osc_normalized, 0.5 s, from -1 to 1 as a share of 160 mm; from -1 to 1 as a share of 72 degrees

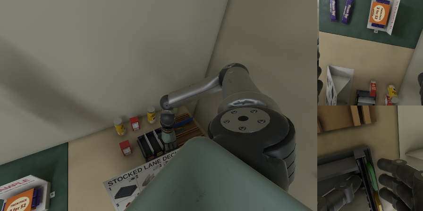R 314 -349 50, -18 11 -98, -87 43 22, 23, tips 0 -21 145, 23 18 147, 0 19 147, -23 19 147. L 541 241 517, 0 0 -100, 97 -26 0, 126, tips 0 76 145, 23 -74 147, 0 -74 147, -23 -74 147. Base. Head -46 47. Camera 110 -58 799, 47 -48 -74, -72 -70 0

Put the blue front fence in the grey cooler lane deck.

[0.043, -0.115, 0.318, -0.007, -0.007, -0.212, 0.65, 0.000, 0.007, 0.001, 0.000, 0.000, 0.000, 0.000, 0.000, 0.000, 0.000, 0.000, 0.000, 0.000, 0.000, 0.000, 0.000, 0.000, 0.000, -1.00, 0.000, 0.000, 0.000, 0.000, 0.000, 0.000, 0.000, 0.000, 0.000, 0.000, 0.000, 0.000, 0.000, 0.000, 0.000, 0.000, 0.000]
